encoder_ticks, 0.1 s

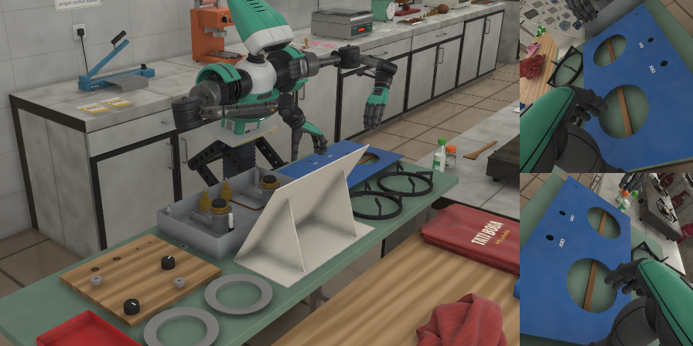R joints 100 69 -81 106 116 -69 -43, 483 -207 131, 0 0 -100, 23 97 0, 84, tips 15 -3 124, 21 96 126, 4 96 125, -12 97 122, -28 97 106. L joints 112 70 -95 106 121 -67 -45, 484 212 138, 0 0 -100, -23 97 0, 84, tips 15 3 125, 21 -96 125, 4 -97 125, -12 -97 122, -28 -98 106. Torso joints 190. Base. Camera 1605 -1723 872, -61 69 -40, 75 66 0
3181,2833,1123,3252,3371,1261,1558,84,15,-3,124,21,96,126,4,96,125,-12,97,122,-28,97,106,3326,2844,968,3250,3420,1289,1531,84,15,3,125,21,-96,125,4,-97,125,-12,-97,122,-28,-98,106,190,0,0,2048

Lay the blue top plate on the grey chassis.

3135,2835,1109,3265,3345,1312,1542,84,15,-3,124,21,96,126,4,97,125,-12,97,122,-28,97,106,3277,2857,956,3258,3401,1332,1501,85,15,3,125,21,-96,125,4,-97,125,-12,-98,122,-28,-98,106,190,0,0,2048
